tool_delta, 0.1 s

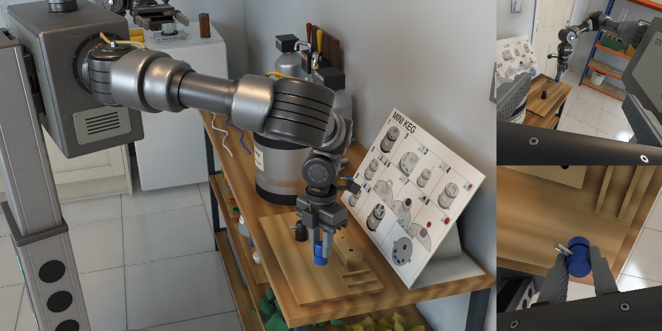R 126 740 1043, 0 100 0, 65 0 -76, 25. L -252 346 1613, 47 11 -87, -87 -7 -48, 110. Camera 833, -2 45 89, 100 5 0

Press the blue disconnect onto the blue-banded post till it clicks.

R518466454499500510475 L500500499
